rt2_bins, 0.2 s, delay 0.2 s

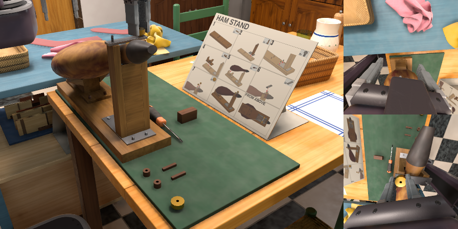R 359 -203 1085, 0 0 -100, -94 -34 0, 28. L 325 332 1017, 0 0 -100, 97 -24 0, 94. Base. Camera -22 -930 1310, 47 73 -50, 84 -55 -1

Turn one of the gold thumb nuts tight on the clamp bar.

0 128 128 128 126 129 37 255 128 128 128 128 128 128 1 128 128 128
